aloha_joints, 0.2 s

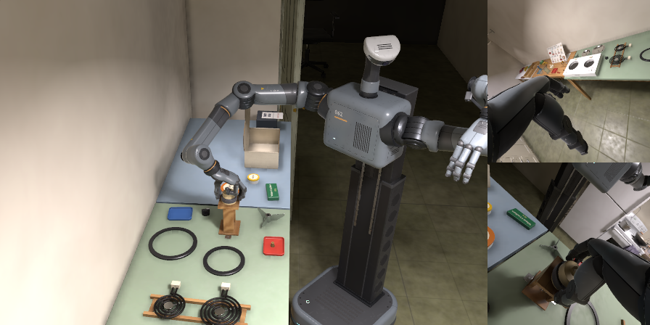R joints 81 61 -102 64 -40 89 48, 538 -245 160, 0 1 -100, -75 66 0, 68, tips 17 4 123, 27 89 125, 6 89 125, -13 40 67. L joints -48 87 97 109 106 -100 12, 340 502 547, 0 0 -100, -100 0 0, 96, tips 17 13 122, 29 -106 123, 6 -107 125, -18 -107 121. Torso joints 749. Camera 1549 922 1250, -58 -62 -52, -73 68 0
[-0.840, 1.522, 1.695, 1.910, 1.852, -1.746, 0.218, 1.00, 0.017, 0.013, 0.122, 0.029, -0.106, 0.123, 0.006, -0.107, 0.125, -0.018, -0.107, 0.121, 1.409, 1.072, -1.787, 1.119, -0.702, 1.546, 0.830, 0.71, 0.017, 0.004, 0.123, 0.027, 0.089, 0.125, 0.006, 0.089, 0.125, -0.013, 0.040, 0.067, 0.749]

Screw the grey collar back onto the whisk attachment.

[-0.841, 1.519, 1.694, 1.913, 1.853, -1.745, 0.219, 1.00, 0.017, 0.013, 0.122, 0.029, -0.106, 0.123, 0.006, -0.107, 0.125, -0.018, -0.107, 0.121, 1.466, 0.952, -1.822, 1.035, -0.862, 1.721, 0.486, 0.71, 0.017, 0.004, 0.123, 0.028, 0.089, 0.125, 0.006, 0.089, 0.125, -0.013, 0.040, 0.067, 0.750]
